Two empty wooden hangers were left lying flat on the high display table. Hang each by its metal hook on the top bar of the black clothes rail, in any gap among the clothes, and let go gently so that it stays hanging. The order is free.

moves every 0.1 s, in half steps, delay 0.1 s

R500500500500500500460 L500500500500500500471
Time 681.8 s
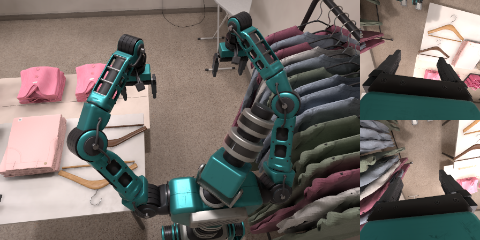C555 R550662423500600500401500489094e588642370 L467662391500600500401500489094e441636328

R487504501501500504460 L496506500
R470512501502498510460 L490514497500496500500
R446522505503496518460 L483522494500494500500e471516498
R424532510504498526500 L476528494500492500500e458526501
R410540517504500533500 L469538492500490500500e451534500
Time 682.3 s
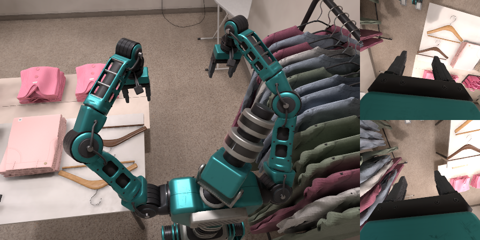C555 R541665424490599502401490487067e588642371 L464665390500600500401500486065e438638327

R406546523505504536500 L464546490500488500500e444542500
R404550530505508536500 L462550489500488500500e442550499
R407552536505510536500 L460552490500486500500e445550495
R408556539505510536500 L458554490500486500500e450550493
R414556544507514536500 L457556489499486498500e453552490
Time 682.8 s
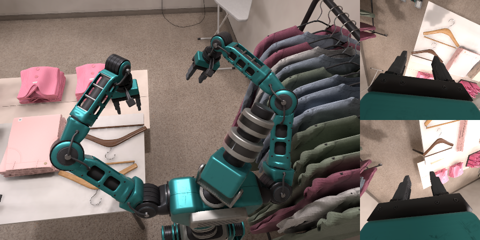C555 R515679431458590508409459491050e589648376 L454679387500600500404500474065e423650327

R417560547507516536500 L457556489499486498500e460548485
R420562550509516535500 L457554489500486500500
R427566549508516533500 L457554489498486501500
R431568548510516532500 L459554488498486501500e466552485
R434570545513516534500 L459554488500486500500e468556484
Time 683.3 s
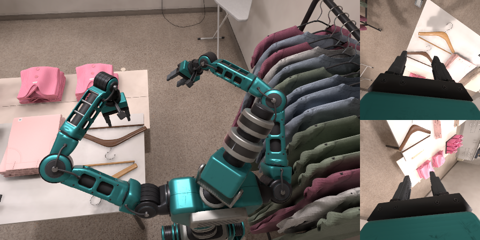C555 R493696444434572521426432500050e587659385 L442694384500600500408500461065e412663322

R438570539513516534500 L457554489500486500500
R441570531513516534500 L457554489500486500500
R445568523513514534500 L457554489500486500500
R449564513515510533500 L457554489501486502500
R454560503515510535500 L457554489501486502500
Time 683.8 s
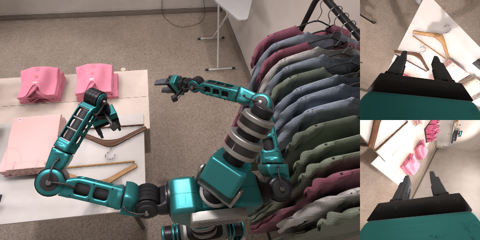C555 R476715452419545538451413499050e582673392 L430710380501600500414501448065e404678317

R458554490515508535500 L459554488500486500500
R462546478515504535500e483574517 L456554487498486501500
R466538468514504536500e490580514 L457554489498486501500
R473530463514504536500e493582509 L460554490500486500500
R477522455514502536500 L459556488500486500500
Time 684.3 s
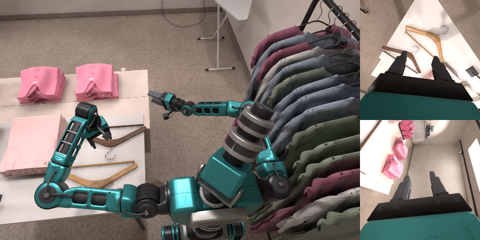C555 R466728447412510547482402489050e577691396 L418725377500600500422500437065e401690310

R482518447512500536500 L456554487500486500500
R489510442510498537500 L457554489501486502500
R495502438510498537500 L457554489501486502500
R501500435509498535500 L457554489500484500500
R503498435509498535500 L457554489500484500500e500518478
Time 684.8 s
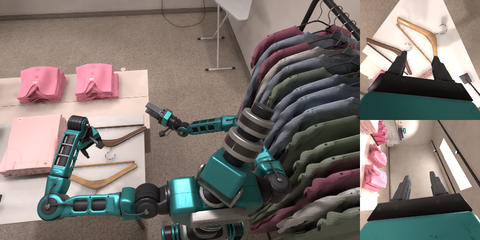C555 R462731431414475546516404479050e575711396 L406740374500600500432500427065e401701303

R509496434508498538500 L457554489500486500500e501512480
R515492432506498538500 L457554489500486500500e502510482
R519490433505496536500 L457554489501486502500
R524488435505498536500 L459554488501486502500
R530488433506498538500 L459554488500486500500
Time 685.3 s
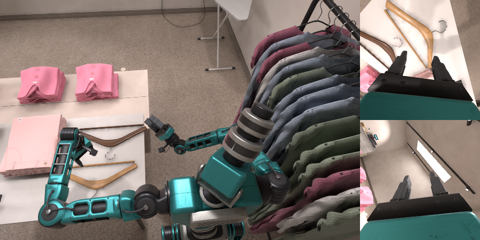C555 R466729413428445541549417474050e572726391 L394756371500600500443500418065e401705298

R535486433506498538500e484536480 L457554489500486500500
R537488434503498537500e487530482 L457554489501486502500
R542488437503498537500 L457554489501486502500
R547488437503498537500 L457554489500486500500e496486506
R547488439503500537500 L460552490500486500500e498484511
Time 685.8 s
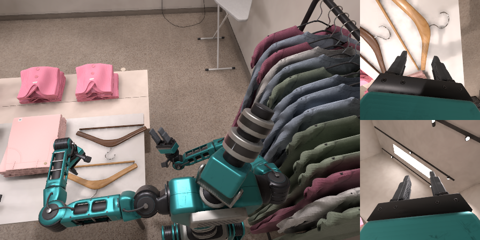C555 R477726395452421538576441472050e569736386 L382771367500600500455500411065e402706297

R550490440503500537500e492538473 L462548491500488500500e499490513
R553494441503500537500e502552465 L465542492503490501500e497494514
R551496448503500535500e507554461 L473536491501490502500
R546496457501500530500e505544464 L478528493500492500500
R535498468502500521500e505532473 L484520498500494500500
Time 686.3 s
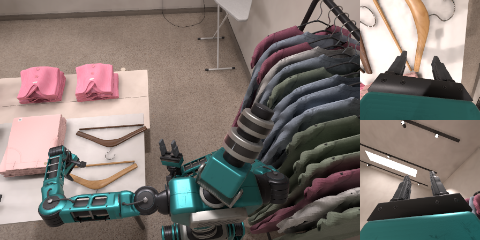C555 R491724379481409536591470472050e569748378 L373783365500600500465500406065e401703301

R522500479501500515500e503522480 L490514497
R511500489501500508500e501512487 L495508498
hold
hold
hold
R500498500 L500502500
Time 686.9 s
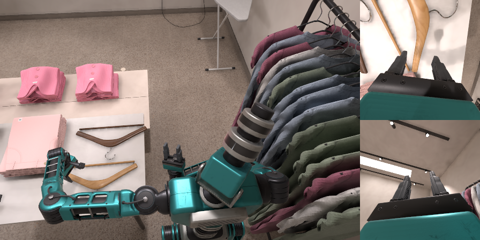C555 R496723375490407536594479472050e570754373 L371786364500600500466500406065e401703303

L500518500
R500500500 L498536501
L499556503
L500568504
Re498500501 L501568502e501516536
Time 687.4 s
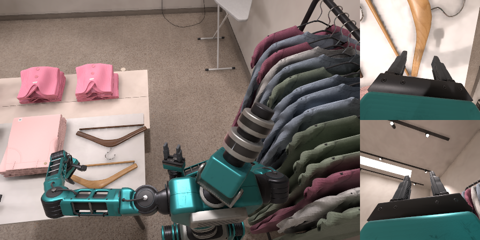C555 R496723375490407535594479472050e570754373 L371795365500600500467500406065e400703307

L500560500
L499548498
L501532502
L502518499
hold
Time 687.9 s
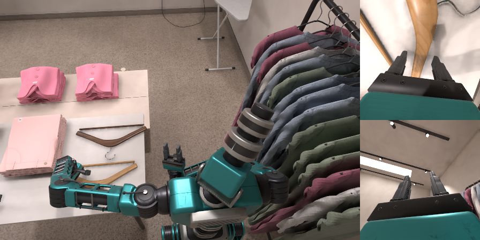C555 R495723375490407536594479472050e570754373 L371809365500600500467500406065e401707316

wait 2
L500502500
L500506500
L500510500
L500510500
L500510500
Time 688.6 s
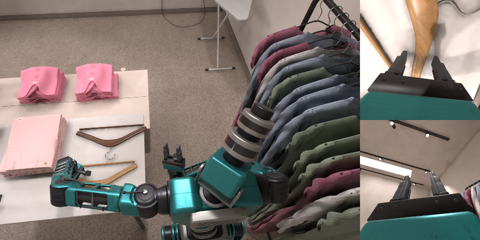C555 R495723375490407535594479472050e570754373 L371810365500600500466500406065e401708317

L500510500
L498510501
L500510500
L500500500
hold
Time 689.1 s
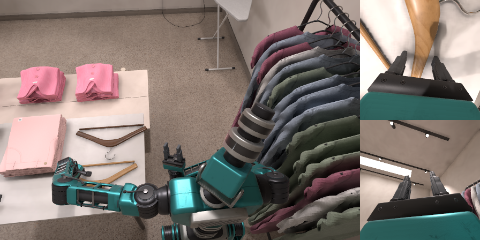C555 R496723375490407535594479472050e570753373 L371812365500600500467500406065e402709319

hold
hold
hold
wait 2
L500498500500500500460
L500498500500500500460
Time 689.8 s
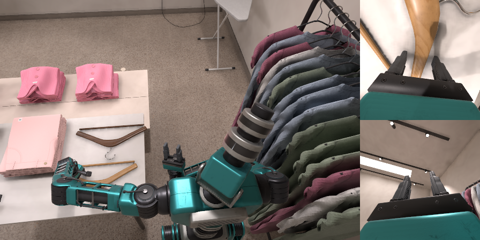C555 R496723375490407535594479472050e570754373 L371812365500600500466500406065e401708318

L498498501500500500460
L498498501500500500460
L500500500500500500460
L500500500500500500465
hold
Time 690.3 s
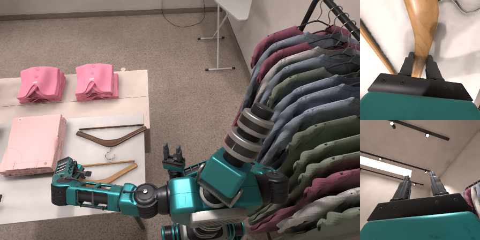C555 R495723375490407535594479472050e570754373 L371811365500600500466500406033e401708318

hold
L500482500
L500460500
L502436499
L504418500501498497500
L512408504500498494500
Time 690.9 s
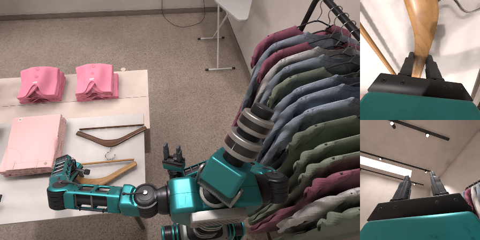C555 R495723375490407535594479472050e570754373 L371803365499600500466500406033e401705313

L524404508498498488500
L542404514495498481500
L554410518493498475500
L567418524491496471500
L576424526492496467500
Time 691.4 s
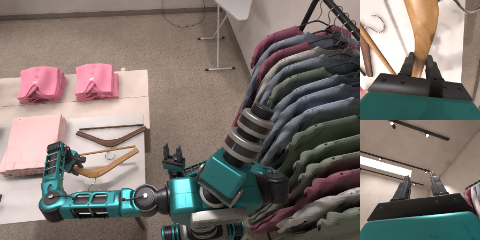C555 R495723375490407535594479472050e570754373 L379777367512599497468501405033e401702304

L582426529490496463500
L582428529490496463500
L583426528490496463500
L583426526490496463500
L583426526490496463500
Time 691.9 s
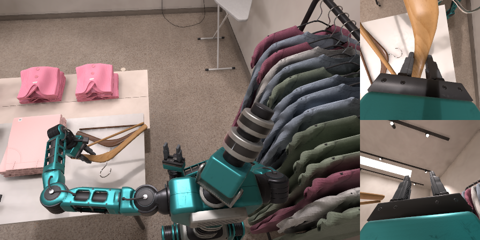C555 R495723375490407535594479472050e570754373 L401756375543590490473502404033e400701311

Re500500500 L582426524491498465500e503486529
L583426522489498466500
L584424519488498464500
L586428517488498464500
L585428515489498466500
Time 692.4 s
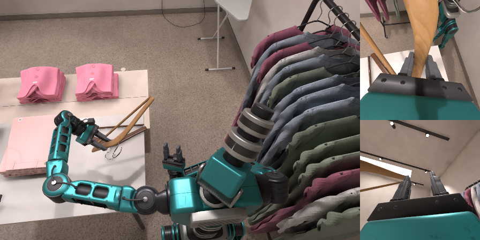C555 R496723375490407535594479472050e570754373 L424736381571569483476501403033e401698318

L584428513489500466500
L585428510488500464500
L585428510488500464500
L586428508487500466500
L588430505487502466500e505494518
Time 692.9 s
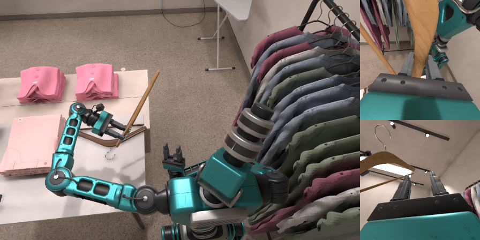C555 R495723375490407535594479472050e570754373 L448716384589540477477497403033e402697323

L585430504487502466500e505490519
L585430504487502466500
L585430504487502466500
L583432505487502466500
L581434505487500466500
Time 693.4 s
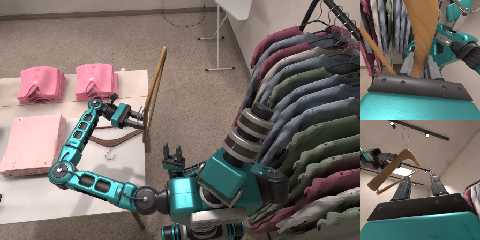C555 R495723375490407535594479472050e570754373 L472696386596507472473492404033e403696329

L570442505489500470500
L557454504493500477500e509494524
L539468502496500484500
L524480502496500491500
L509490501498500494500
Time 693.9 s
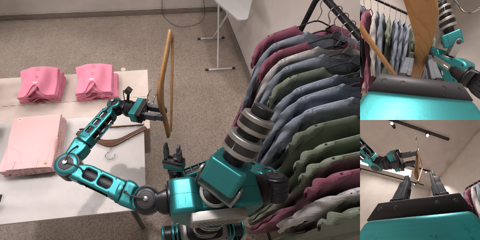C555 R496723375490407535594479472050e570754373 L490682387594481472470490405033e406695336

hold
hold
R498484505e506504498
R496468512497500499500e509506496
R496454517
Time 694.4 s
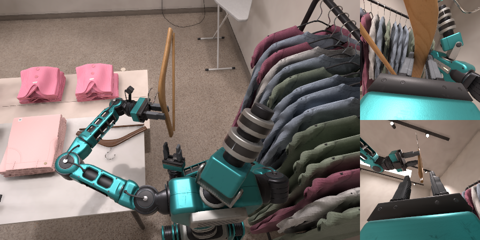C555 R495722375490407535594479472050e570754373 L491681387594479472469490405033e406695337

R495446521497500499500 L502500499
R494440524
R492438524
R494440524
R495446521
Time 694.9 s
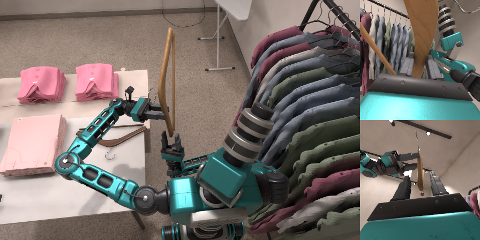C555 R494707381489408537593478472050e571750377 L491681387594479472469490405033e406695337

R496460517e496478517
R496472512
R498486507
hold
hold
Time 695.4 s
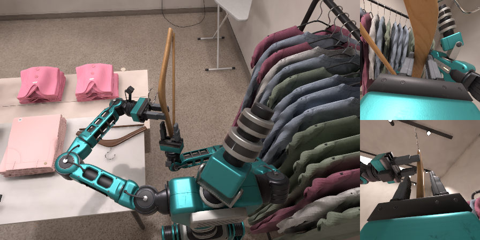C555 R492697385489408537593478472050e571746380 L491681387594479472469490405033e406695337

R500500500500502500460
R500500500500502500460
R499500498500500500460
R499500498500500500462
hold
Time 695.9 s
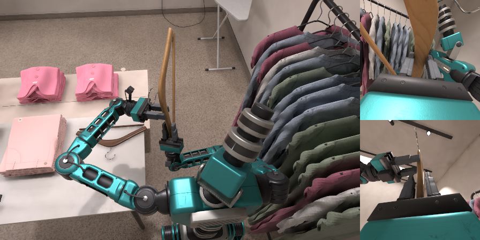C555 R492697385489408537593477471025e570746380 L491681387594479472469490405033e406695337

hold
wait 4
L500500500500500500539
hold
hold
hold
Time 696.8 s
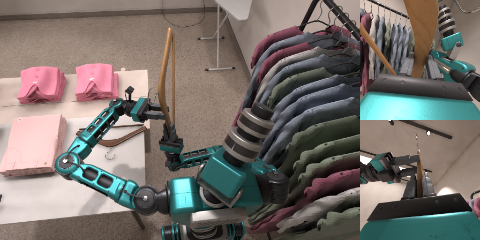C555 R492697385490408537593478471018e570746380 L491681387594478472470490405033e406695337

hold
hold
hold
hold
L490502502
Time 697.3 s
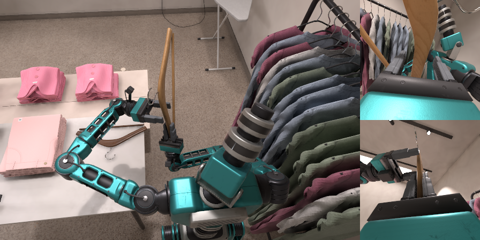C555 R492697385489408538593477471018e570746380 L491681387594479472470490405072e406695337

L473506508
L453510516
L432516519
L422528525500498506500
L420542533501496515500
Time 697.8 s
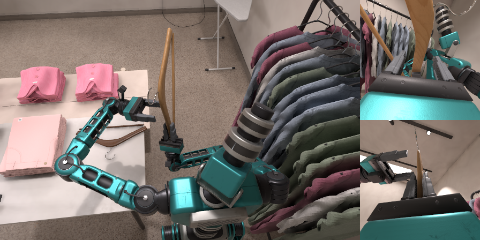C555 R492697385489408538593477471018e570746380 L481683390594479472470490405072e405697336

R506502504501502502500 L434556534498494522500
R512506510501508502500 L456566532496492529500e504494509
R523510515500518504500 L472570528498490533500e503492507
R532512522501526508500 L476568526498490535500e504490509
R536516527501532508500 L475568529496490536500
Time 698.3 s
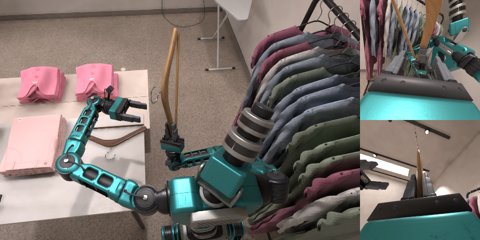C555 R495698387494408538591479465018e571747379 L465699398598500479479483404072e406697337

R537516531501534508500 L475568529496490536500
R538516533501536508500 L474570527498488535500
R540514532502536510500e499516485 L472570528498488535500
R537514531502536510500e497526475 L472568528496490536493
R536514531501536508500e494528472 L472566528496490536500
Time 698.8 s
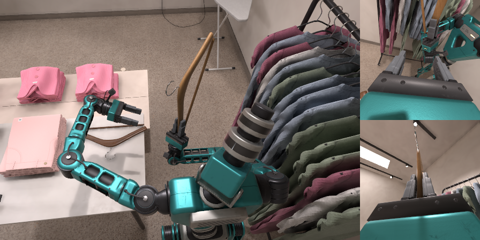C555 R506702396515408536576488436018e571750377 L457718406594532488496475403072e407696339

R533512530501536508500e489520476 L469568527496490536500
R533512530501536508500e486514480 L469568527498490535500
R531510531501536508500e483508483 L469566527498490535500
R529510532501534508500e477504485 L469566527498488535500
R529508532501534508500 L469566527498488535500
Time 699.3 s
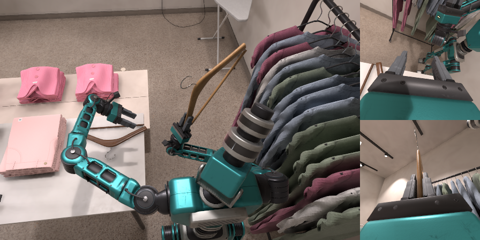C555 R515706404534410525550495413018e567755370 L449737414579561495514474404065e409694344

R527508531501536508500 L467566525496490536500
R524504529501534508500 L468564527496490536500
R520502524502528506500 L468564527498488535500
R513502518501520504500 L465564526498490535500
R509502512501514502500 L467564525496490536500e521494528
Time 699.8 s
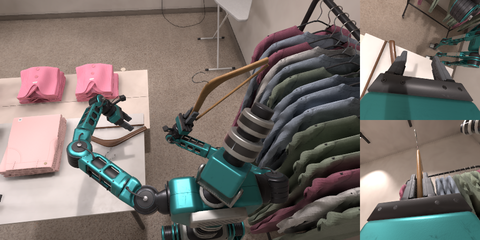C555 R522708412548413510520499402018e561751372 L440755421555584500532479408065e412694349

R505500509 L467564525496488536500
R501498504500502500500 L465562526498490535500
L464562524498490535500
L466560524498490535500
L470554522499490532500e525524531
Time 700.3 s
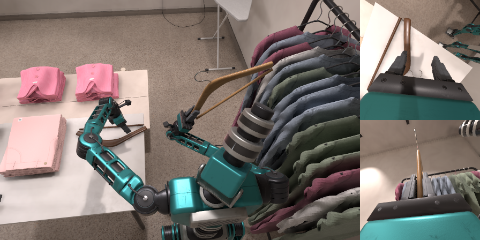C555 R524708414550414507513500401018e559749372 L430773428524597501546490412065e419695358

L473546519499492526500
L478534515499494520500
L486520509499496513500
L495512504499498509500
R500500500
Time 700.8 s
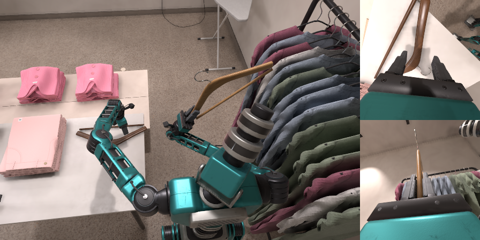C555 R524708414550414507513500401018e559749373 L424784433502600500553499415065e426701365

hold
hold
R512484504499502503500
R524466508498502507500
R538450509499502509500
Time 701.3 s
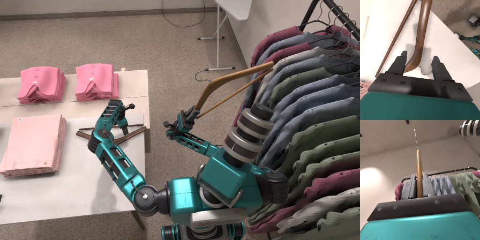C555 R525707415551414507513500401018e560749373 L424785433500600500554500416065e426701366

R547442510498502511500
R556438511498502516500e517504500
R561438509498502518500e512504498
R562438506500502517500 Le499506498
R563438508499500515500
